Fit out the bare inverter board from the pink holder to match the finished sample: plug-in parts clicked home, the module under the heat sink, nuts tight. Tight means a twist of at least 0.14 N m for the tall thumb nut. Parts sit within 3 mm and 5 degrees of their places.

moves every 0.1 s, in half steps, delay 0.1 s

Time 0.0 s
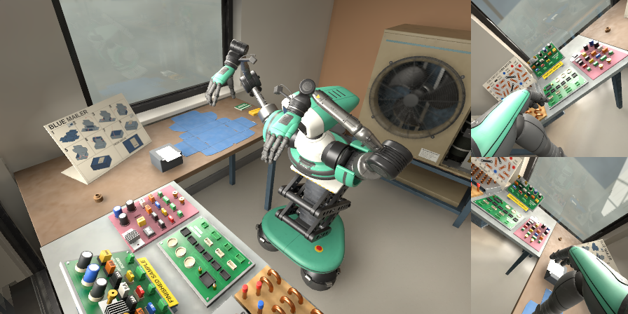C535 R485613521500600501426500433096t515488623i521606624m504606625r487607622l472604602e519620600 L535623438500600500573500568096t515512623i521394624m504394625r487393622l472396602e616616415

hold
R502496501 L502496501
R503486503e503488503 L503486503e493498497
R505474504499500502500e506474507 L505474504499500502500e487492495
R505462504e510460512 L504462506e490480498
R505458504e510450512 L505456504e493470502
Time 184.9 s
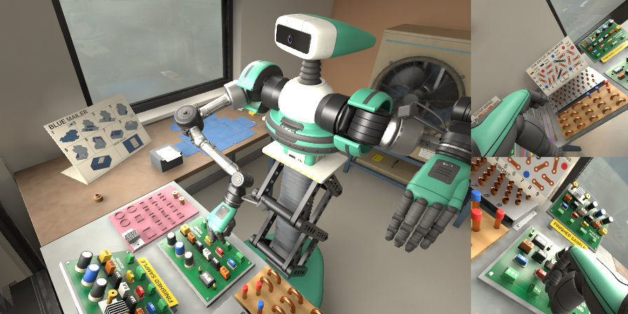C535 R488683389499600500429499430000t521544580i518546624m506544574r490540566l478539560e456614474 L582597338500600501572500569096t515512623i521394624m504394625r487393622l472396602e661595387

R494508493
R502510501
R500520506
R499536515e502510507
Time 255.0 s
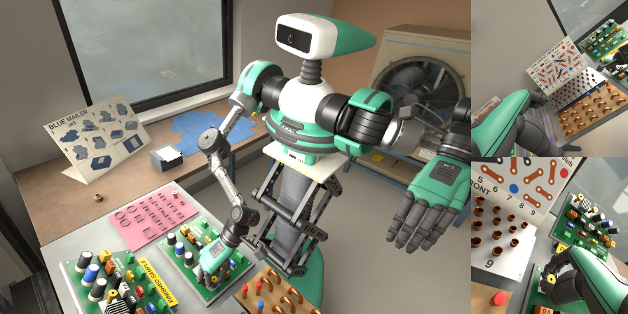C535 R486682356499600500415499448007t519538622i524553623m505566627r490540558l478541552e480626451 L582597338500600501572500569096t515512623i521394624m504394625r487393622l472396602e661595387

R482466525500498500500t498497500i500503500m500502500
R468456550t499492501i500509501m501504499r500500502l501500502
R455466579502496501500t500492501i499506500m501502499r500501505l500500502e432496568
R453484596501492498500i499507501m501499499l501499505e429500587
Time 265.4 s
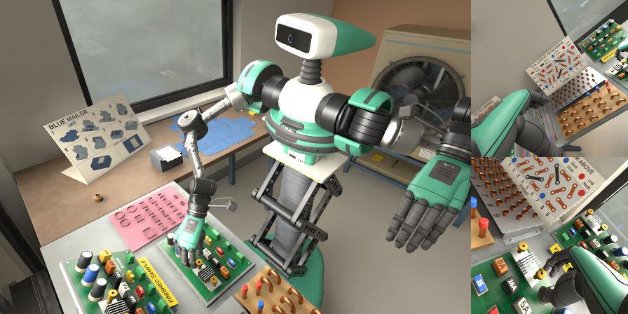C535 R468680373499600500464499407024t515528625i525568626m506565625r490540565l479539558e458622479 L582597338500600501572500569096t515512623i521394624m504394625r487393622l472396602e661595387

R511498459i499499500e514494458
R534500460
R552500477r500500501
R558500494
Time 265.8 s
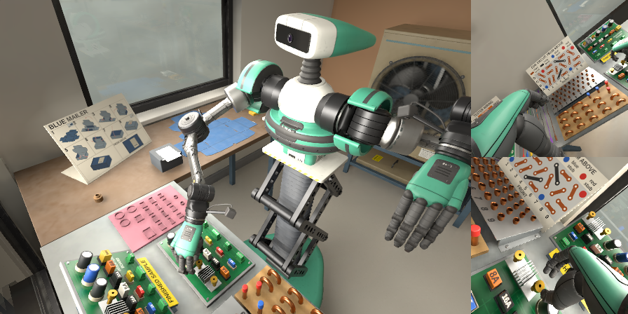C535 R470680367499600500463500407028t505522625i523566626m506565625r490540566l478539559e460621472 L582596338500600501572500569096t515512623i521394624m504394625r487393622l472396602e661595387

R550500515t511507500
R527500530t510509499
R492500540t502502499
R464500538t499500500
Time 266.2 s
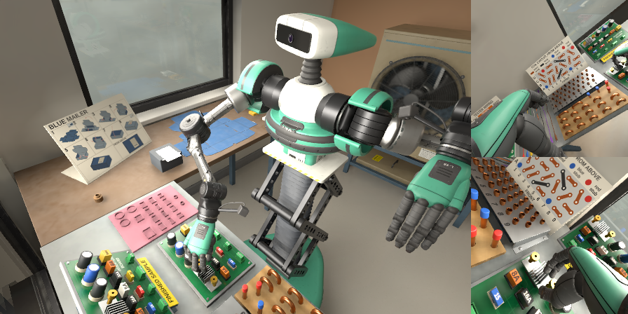C535 R477680370499600500464499407021t517529624i523566626m506566626r490540566l478539559e461623474 L582597338500600501572500569096t515512623i521394624m504394625r487393622l472396602e661595387

R443500526t498499500
R440502512m499492497
R452502491i499495499m499493497
R476502472i499494498m500499499e506490472
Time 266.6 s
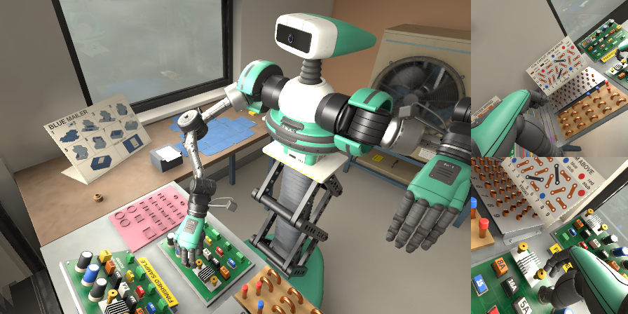C535 R468680373499600500464499407023t516528624i524568626m506566625r490540566l478539559e458622479 L582597338500600501572500569096t515512623i521394624m504394625r487393622l472396602e661595387

R511498459i500499499
R536498462m500501501
R552500477i500501501m500501501
R558500494
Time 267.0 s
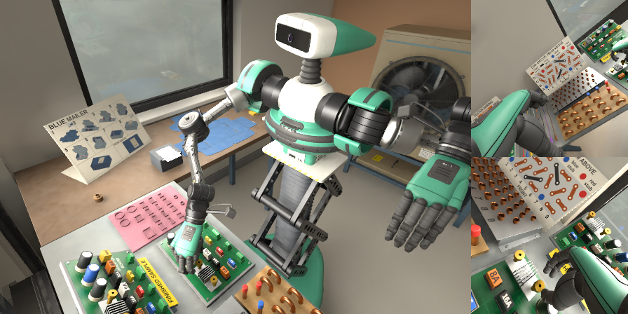C535 R469679367499600500463500407026t507524624i524565625m506566625r490540566l478539559e460621474 L582597338500600501572500569096t515512623i521394624m504394625r487393622l472396602e661595387

R550502515t511506500
R527502530t510509500
R490502539t502502500
R464500538t499500500
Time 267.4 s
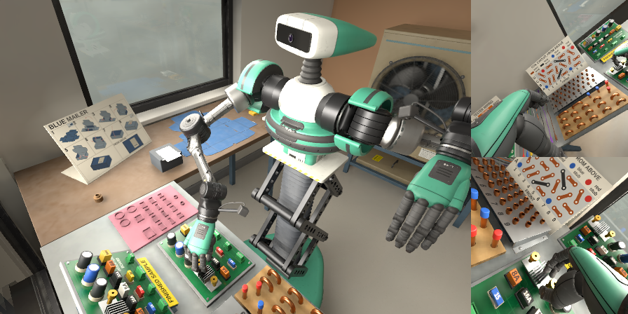C535 R477680370499600500464499407022t517529624i523566626m506566625r490540566l478539559e461623474 L582597338500600501572500569096t515512623i521394624m504394625r487393622l472396602e661595387

R445500526t498499500e481486529
R440502512t499499500m499492498
R452502491m499492498
R477500470i499493498m500498499
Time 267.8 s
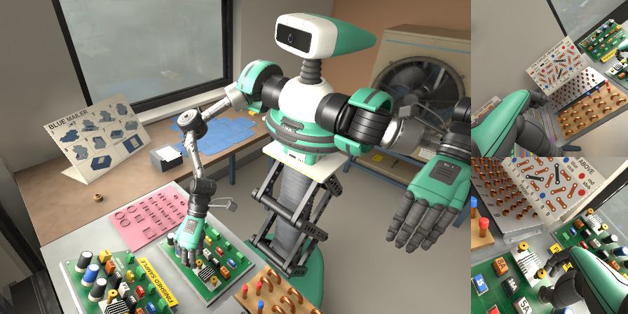C535 R468680374499600500464500407024t515528624i524568626m506566625r490540566l478539559e458621479 L582597338500600501572500569096t515512623i521394624m504394625r487393622l472396602e661595387

R511498459i500498499m500501500
R536500460
R552500477i500501500
R558500494
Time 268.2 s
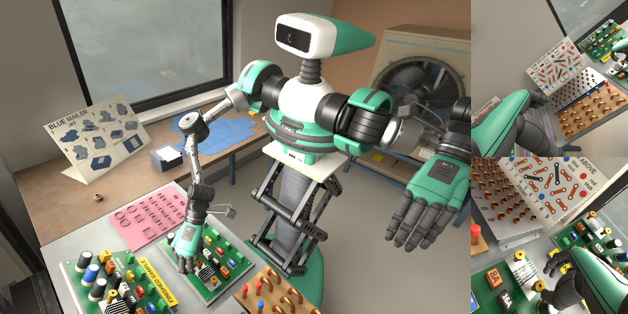C535 R469680367499600500463500407027t507523624i524565625m506566625r490540566l478539559e460621474 L582596338500600501572500569096t515512623i521394624m504394625r487393622l472396602e661595387

R550498515t511507500
R526498529t509509499
R490500539t502502499e480494535
R464500540t499500500
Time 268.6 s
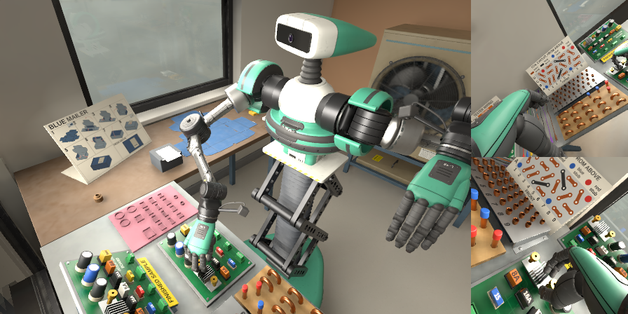C535 R477680370499600500464499407022t517529624i524565625m506566625r490540566l478539559e461623474 L582597338500600501572500569096t515512623i521394624m504394625r487393622l472396602e661595387

R445500526
R441502510m499491498
R450504490m500492498
R474502471i499494499m500498499
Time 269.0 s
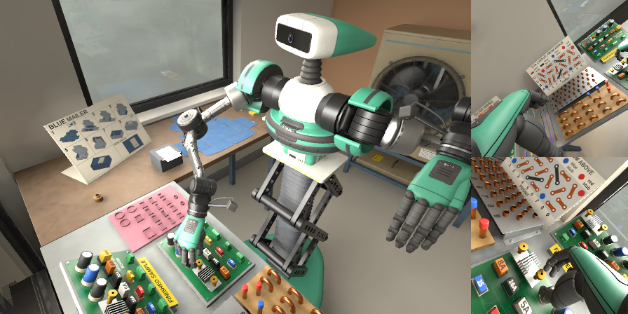C535 R468680373499600500464499407023t516528624i524568625m506566625r490540566l478539559e458621479 L582597338500600501572500569096t515512623i521394624m504394625r487393622l472396602e661595387

R509498459i500499500m500501500
R536500460
R553500477
R560500495
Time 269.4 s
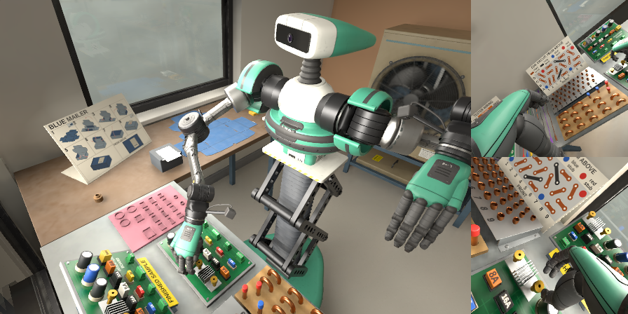C535 R469680367499600500463500407026t507524624i524565625m506566625r490540566l478539559e460621473 L582596338500600501572500569096t515512623i521394624m504394625r487393622l472396602e661595387

R550500515t512506500e500504504
R526500529t510509499
R490500539t502502499
R466502539t499500500
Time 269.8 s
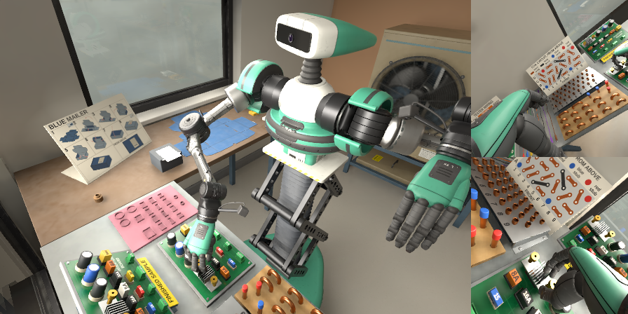C535 R477680370499600500464499407021t517529624i524565625m506566625r490540566l478539559e460622474 L582597338500600501572500569096t515512623i521394624m504394625r487393622l472396602e661595387

R445500526
R440502512m499492498
R452504491t499499500m499493498
R476504472i498494499m500498500
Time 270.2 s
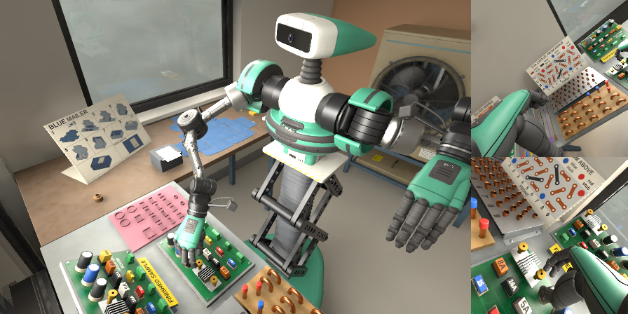C535 R468680374499600500464499407023t516528624i524568626m506566625r490540566l478539559e458621479 L582597338500600501572500569096t515512623i521394624m504394625r487393622l472396602e661595387

R509498459i500499500m500501500
R534498460
R552500477m500501500e514502469
R560500495t505503500
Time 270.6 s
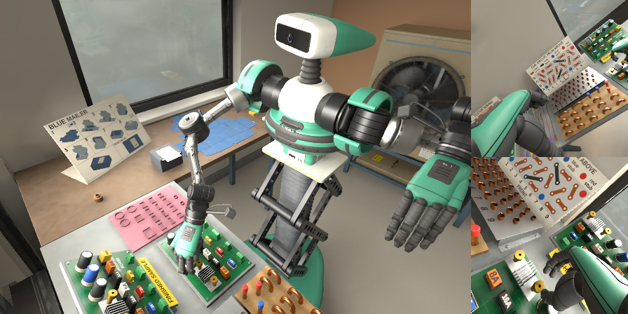C535 R469680367499600500463500407027t507523624i524566625m506566625r490540566l478539559e460621473 L582596338500600501572500569096t515512623i521394624m504394625r487393622l472396602e661595387

R550502515t511507500
R526502529t510509500
R490500539t502502500
R466498540t499499500
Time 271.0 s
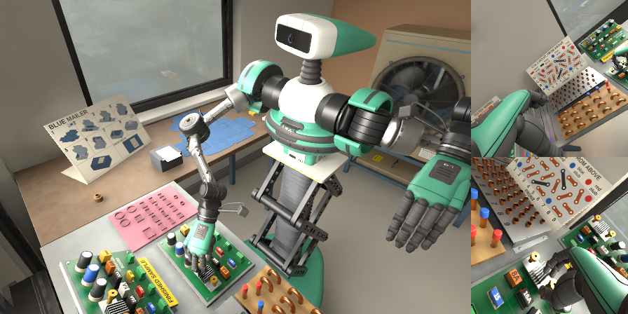C535 R477680371499600499464499407022t517529624i524566625m507568626r490540566l478539559e459622475 L582597338500600501572500569096t515512623i521394624m504394625r487393622l472396602e661595387

R445498526
R445502511m499491498
R475504493i498496499m500493498
R516506480i498495499m500499500
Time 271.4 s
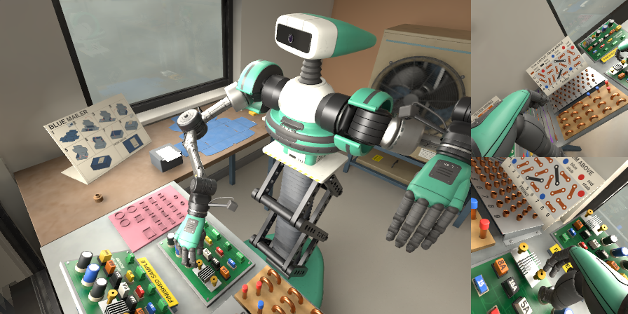C535 R468679374499600499464499407024t516528624i525568626m506566625r490540566l478539559e457621479 L582596338500600501572500569096t515512623i521394624m504394625r487393622l472396602e661595387

R529500479
hold
Ri501500500
Ri500501500 L499498502
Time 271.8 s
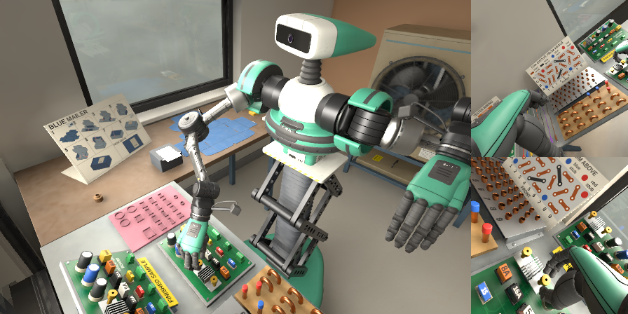C535 R472680371499600500463500407022t515528624i523565625m506565625r490540566l478539559e459622476 L582597338500600501572500569096t515512623i521394624m504394625r487393622l472396602e661595387

hold
hold
R476500495
R457500488e495486496
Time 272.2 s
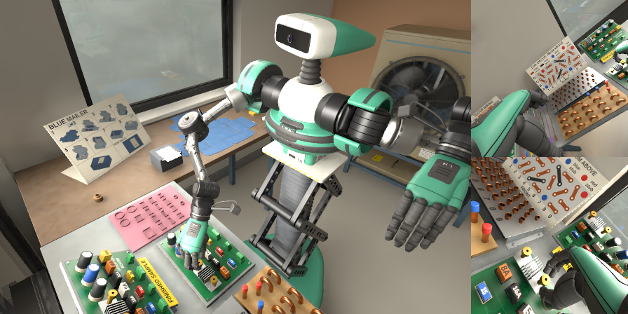C535 R472680371499600500464499407023t515528624i523566625m506565625r490540566l478539559e459622476 L582596338500600501572500569096t515512623i521394624m504394625r487393622l472396602e661595387

R478500479
R521500472
R550500480
R560500495
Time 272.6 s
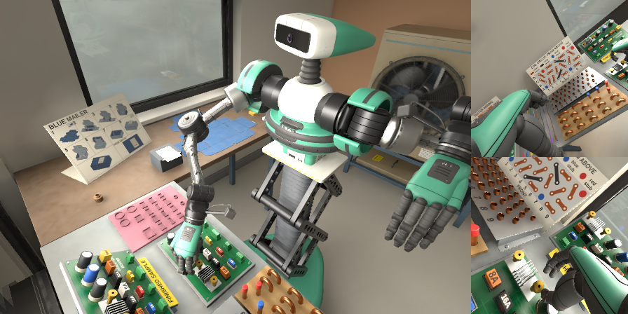C535 R469680367499600500463500407026t508524624i523566625m506565625r490540566l478539559e460621473 L582596338500600501572500569096t515512623i521394624m504394625r487393622l472396602e661595387

R553502513t511505500
R530504528t512508500
R492502540t503503500
R464500538t499500500
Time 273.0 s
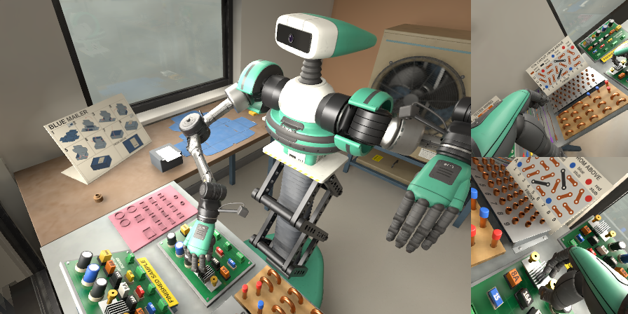C535 R477680370499600500464499407022t517528624i523566625m506566625r490540566l478539559e460623474 L582597338500600501572500569096t515512623i521394624m504394625r487393622l472396602e661595387

R445500526
R441500510m499492498e486484514
R455502489i499495499m499494498
R477500470i499494499m500499499
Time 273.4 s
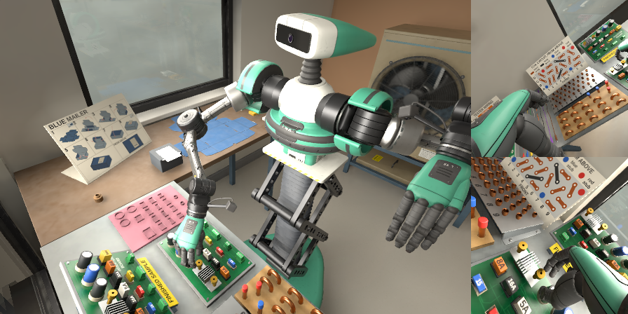C535 R467680373499600500464499407024t515528624i524568625m506566625r490540566l478539559e457621479 L582596338500600501572500569096t515512623i521394624m504394625r487393622l472396602e661595387

R511500459i500499500m500501500
R536498460
R553498477
R560500495
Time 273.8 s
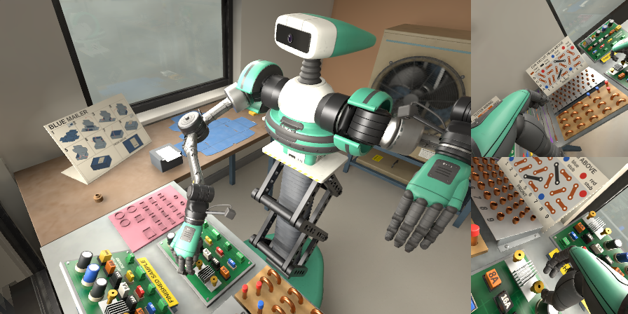C535 R469680367499600500463500407026t507524624i523565625m506566625r490540566l478539559e460621473 L582596338500600501572500569096t515512623i521394624m504394625r487393622l472396602e661595387

R552502515t512505501
R527506530t513507500
R490502539t503502500
R464500538t499500500e479490539
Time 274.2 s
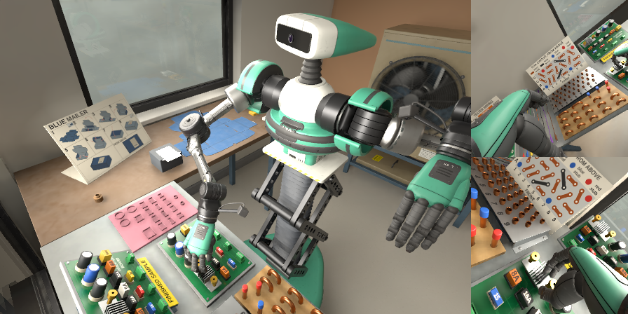C535 R477680370499600500464499407022t518529624i523566625m506566625r490540566l478539559e460623474 L582597338500600501572500569096t515512623i521394624m504394625r487393622l472396602e661595387

R445500526
R441500510t498499500m499492498
R452502491
R477502470i499495499m500499500
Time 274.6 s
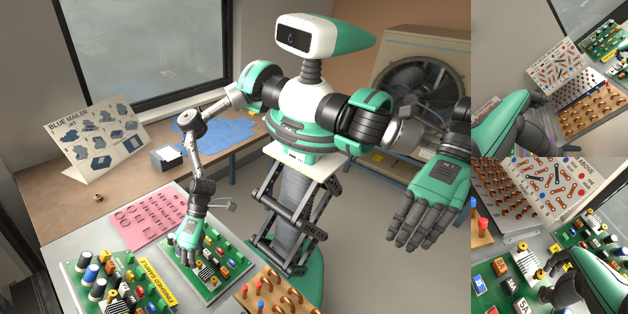C535 R468680373499600500464499407023t515528624i524568625m506566625r490540566l478539559e457621479 L582596338500600501572500569096t515512623i521394624m504394625r487393622l472396602e661595387

R511500459i500499500
R536498460
R552498477
R558500494t505503500
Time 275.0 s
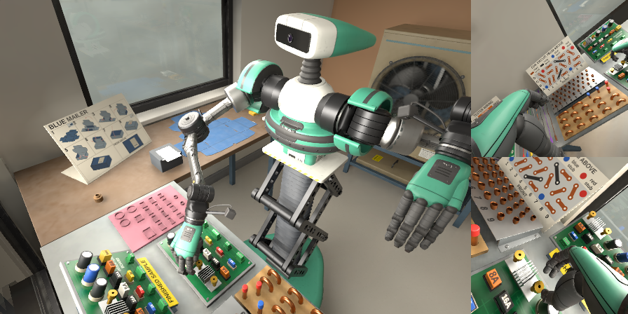C535 R469680367499600500463500407027t507524624i524566625m506565625r490540566l478539559e460621473 L582596338500600501572500569096t515512623i521394624m504394625r487393622l472396602e661595387

R550502515t512506500
R527506531t512507500e490502522
R490502539t503502500
R464498538t499500500
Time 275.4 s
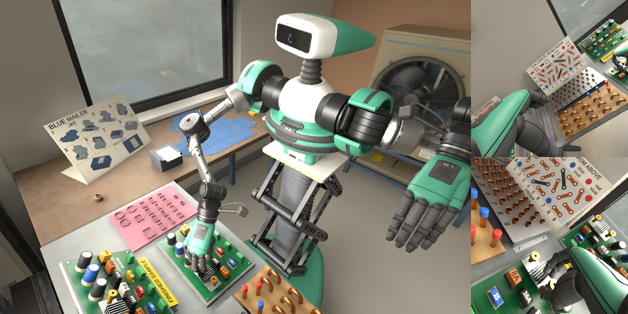C535 R477680370499600500464499407022t517529624i524566625m506566625r490540566l478539559e460622473 L582597338500600501572500569096t515512623i521394624m504394625r487393622l472396602e661595387

R445500526t498499500
R446502512m499493498
R477506493
R516508480
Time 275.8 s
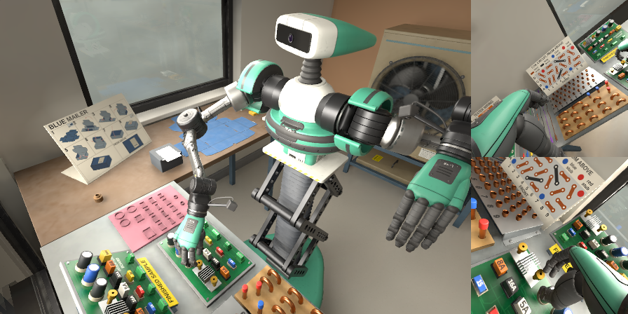C535 R468679374499600499464499407023t516528624i524566625m506566625r490540566l478539559e457621479 L582596338500600501572500569096t515512623i521394624m504394625r487393622l472396602e661595387

R527506478m500501500
R517510489
hold
hold
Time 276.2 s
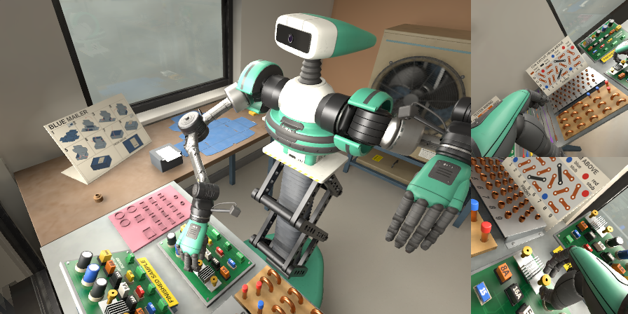C535 R472681370499600500463500407022t515528624i523565625m506566625r490540566l478539559e459622476 L582597338500600501572500569096t515512623i521394624m504394625r487393622l472396602e661595387

hold
R500500500
Ri500501500
R503500499t500504500i500496500m500496500
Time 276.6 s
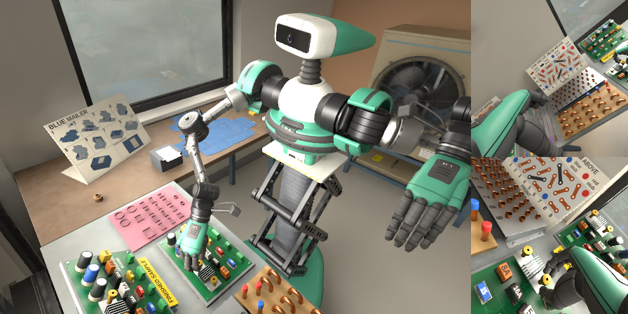C535 R472681371499600500463499407022t515528624i524565625m506566625r490540566l478539559e459622476 L582596338500600501572500569096t515512623i521394624m504394625r487393622l472396602e661595387

R505502498
R505502498t499504500i500496500m500496500
R504504500t499504500i500502500m500495500
Rt502518494i499492497m500492497r500500498l501500499
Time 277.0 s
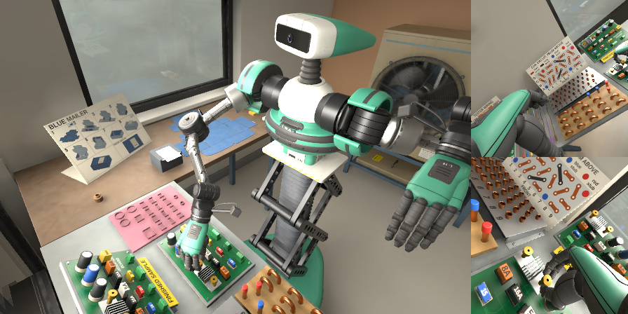C535 R472681370499600499463499407015t515531624i523561625m506562625r490540566l478539559e459622475 L582596338500600501572500569096t515512623i521394624m504394625r487393622l472396602e661595387

Rt505536482i498482493m499484491r500500497l501500497
R503504499500524500500t508547469i497475488m498478486r500500497
R503504499501566498500t508546471r500500497l500500497e525516469
R503502497501600498500t508546470i496475488m498477487r500500497
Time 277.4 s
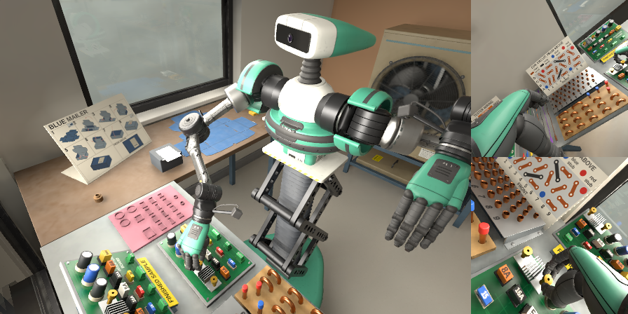C535 R472682370499600499454499411010t515535623i523560624m507560624r490540563l479539557e460623475 L582596338500600501572500569096t515512623i521394624m504394625r487393622l472396602e661595387

R503504497502612501500t508545471r500500497l501501498
R501504496502616501500t508543474i497477490m498479489r500500497l501501498
R501504498500616500500t510538479i497482493m498481491l500501498e579510414
R500504500500594500500t512533484i497487495m499484492r500501497l500500498
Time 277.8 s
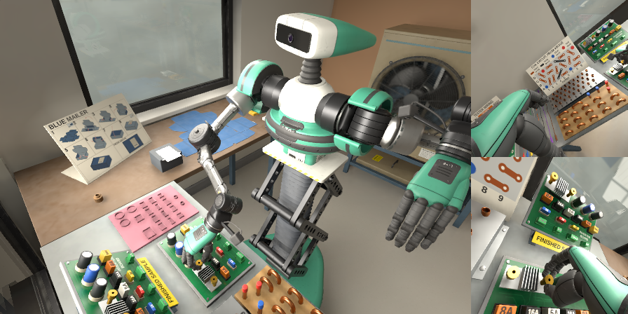C535 R473682370500600500405500468007t508536623i524556624m505561625r490540560l479540554e470628463 L582596338500600501572500569096t515512623i521394624m504394625r487393622l472396602e661595387

R499502502502552501500t514526489i497492497m502486494l500500498
Rt509519493i497492497m504490496l500501498
Rt509515495i497494498m502490496r500501499
Rt509513496i497494498m502491496
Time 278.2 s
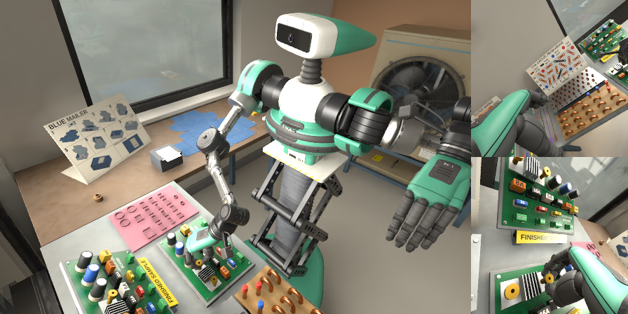C535 R473682370499600500400499499007t508537622i525557625m504562625r490541557l478541551e479628453 L582596338500600501572500569096t515512623i521394624m504394625r487393622l472396602e661595387

Rt507509497i498496498m501493497
Rt502504499i499499499m500497499
R497500501500494500500t500500499i500501500m499499500r500499500
R497500503500458500500t500499500i500502500m500501500
R497502503500416500500t501499500m500501500
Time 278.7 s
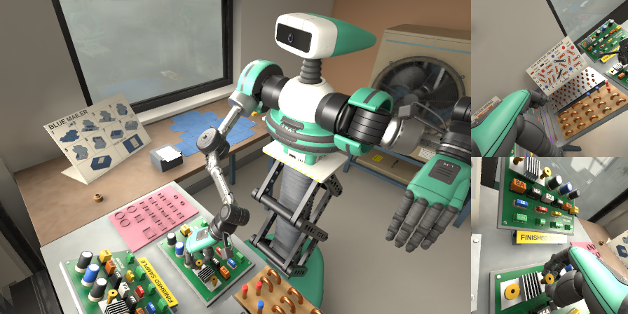C535 R473682369499600500400499498009t507536622i526558624m503563626r490541557l478542551e479628454 L582596338500600501572500569096t515512623i521394624m504394625r487393622l472396602e661595387

R499502504500392500500t501499500i500503500m500502499e423490580
R499500504500386500500t502495501i500505501m500504500r500500502l500499501
R497498503500384500500t505494501i499505501m502502500r500500504l501498503
R497496501498392499500t507494502i499504501m502500500r500500507l500498505e448468559
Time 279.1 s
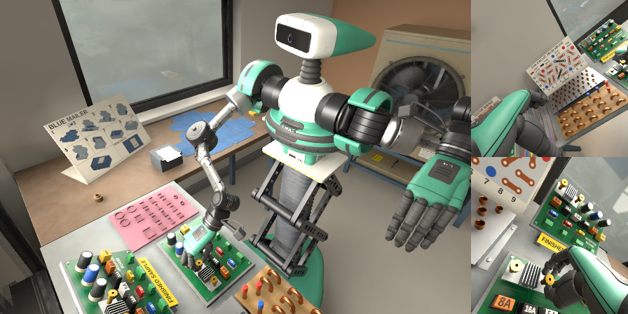C535 R473682370499600500422500438016t508532623i526561624m503566625r490540557l478541551e466626467 L582596338500600501572500569096t515512623i521394624m504394625r487393622l472396602e661595387

R500496500498428499500t505498501i499502500m502499500
Ri499502501r500500504l500500502
R505498498498494499500i500503501l501500502
Rr500500502
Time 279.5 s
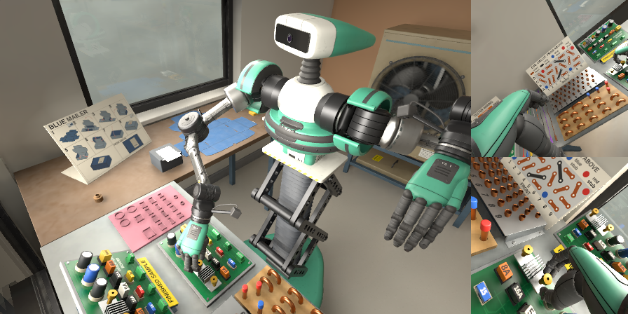C535 R472682371499600500463500407022t514527624i523564625m506566626r491540564l478539556e459622475 L581596338500600501572500569096t515512623i521394624m504394625r487393622l472396602e661595387

Ri501504500l500500502
R505498498t501505500i501496500m500495500l500500502
R506496496i501497500l500500502
Ri501502500m500494499
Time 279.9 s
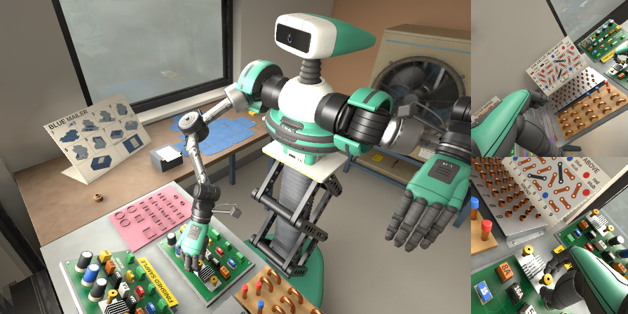C535 R472682370499600500463499407020t515529624i523563625m506565626r491540566l479539558e459622475 L582596338500600501572500569096t515512623i521394624m504394625r487393622l472396602e661595387

Rt501500500i501500500m500499500
R507498498t502519493i499491497m500491496r499500499l500500499
Rt505538482i498481493m499483491r500500497l500500497
R507498498501520498500t508548470i497474488m499477486r500500497l501500497
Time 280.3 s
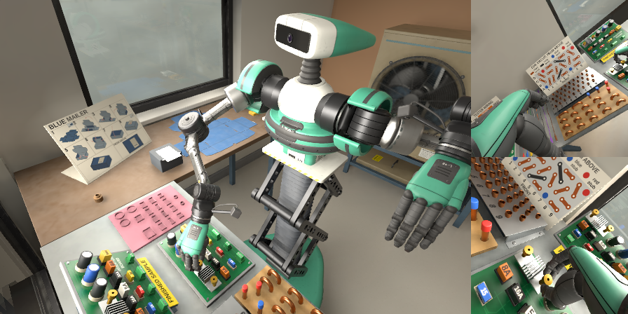C535 R472682370499600500463499407012t515533624i523561625m506559625r490540565l479539559e459622475 L582596338500600501572500569096t515512623i521394624m504394625r487393622l472396602e661595387

R505498498501556498500r500500497
R506498496500586500500i496473487m500477486r500500497l501501498
R506498496500600500500t511544472i497474488m500478487r500500497l500500498e550524440
R504498495498602499500t512540477i497477490m501483491r500500497l500500498
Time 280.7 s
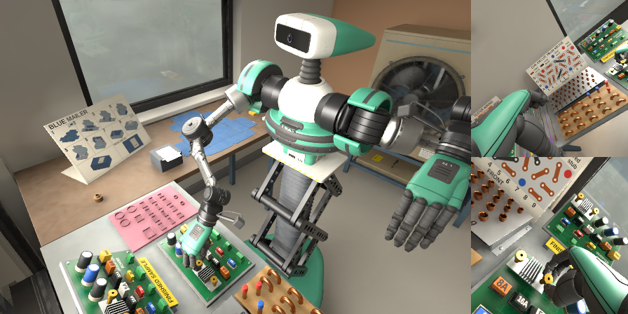C535 R472682370500600500424500435005t507538622i525559624m505557623r490540561l479540555e466626468 L582596338500600501572500569096t515512623i521394624m504394625r487393622l472396602e661595387

R504498495500602500500t515533483i496482492m500486493r500500497l500500498
R507498498502582501500t518526489i499485494m500489495l500501498
R511496493499544502500t513519493i502487496m501496498r500501498l500501498
Rt511511497i498491497m502499500l500501498
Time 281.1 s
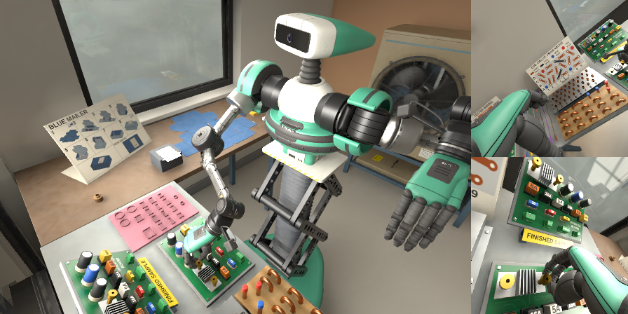C535 R472682371500600500402500482000t506542620i524560625m505552622r490540558l479540553e474629459 L582596339500600501572500569096t515512623i521394624m504394625r487393622l472396602e661595387

Rt510505499i498493498m501501500r499501498
Rt510502500i499495498m500502501r499501499l500501499
Rt510500501i499496499m500503501
Rt510495502i500500499m500507502r500500501l500500501
Rt510484503i500509500m501515502r500499504l501499503
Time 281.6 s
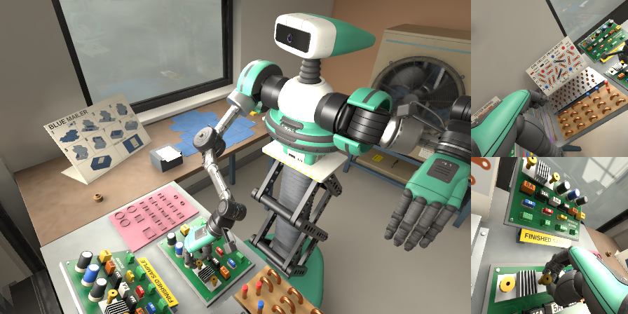C535 R472682371499600500401499484003t505540621i524561625m506555623r490541556l478542551e476629458 L582596339500600501572500569096t515512623i521394624m504394625r487393622l472396602e661595387

Rt509478503i500515500m501519502r500499508l501498507
R501494496t505482501i500514500m500516500r500499505
R500470504i500508500m500508500
R500440513500498500500t504488501i500502500r500500502l500500502e476480508
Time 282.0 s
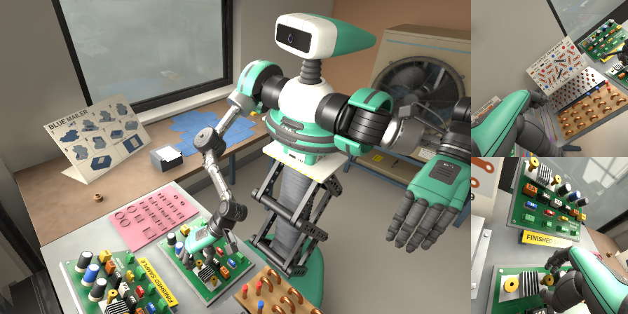C535 R473681370499600500401499483040t513521624i524576625m506576625r490540563l479540558e476629457 L582597338500600501572500569096t515512623i521394624m504394625r487393622l472396602e661595387

R494426534500488500500t502496500e454478532
R486428559500478500500t500500501r500500502e439482560
R479442584500470500500t499502500e430488589
R474452597500464500500r500500501
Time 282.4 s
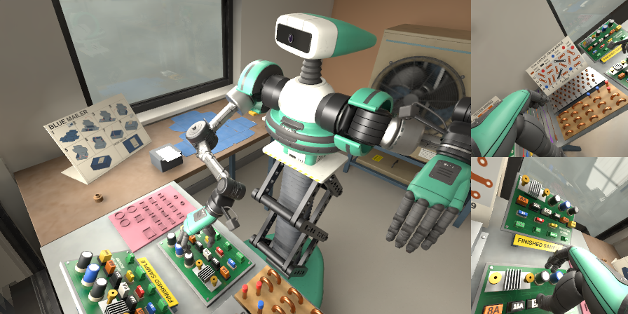C535 R472668378499600499404499474047t515515624i524577625m506577625r490540565l479540559e468625463 L582597338500600501572500569096t515512623i521394624m504394625r487393622l472396602e661595387

R474462603502460501500
R474464603502460501500
R474466603503460499500
R474468603503460499500e468458637
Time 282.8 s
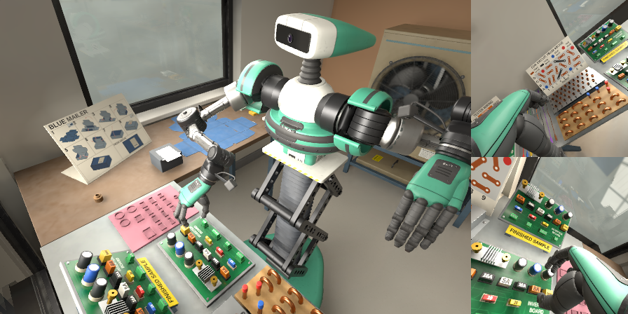C535 R467660398499600499414498449045t515516624i524577625m506577625r490540566l479540559e456622486 L582596338500600501572500569096t515512623i521394624m504394625r487393622l472396602e661595387

R479470590500466500500e479454625
R481476572500472500500
R489486541
R496494516503494499500
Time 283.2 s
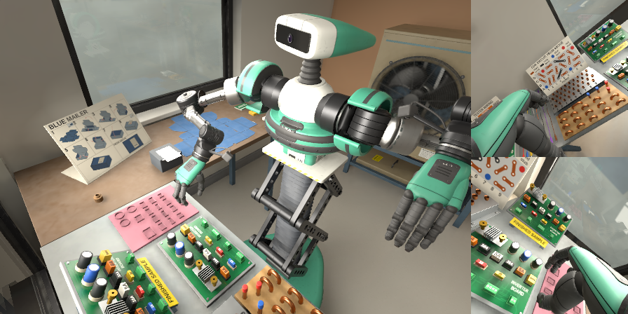C535 R463654415499600499428499431045t515516624i524577625m506577625r490540566l479540559e452614511 L582596338500600501572500569096t515512623i521394624m504394625r487393622l472396602e661595387

hold
hold
R498500499500500500500
hold
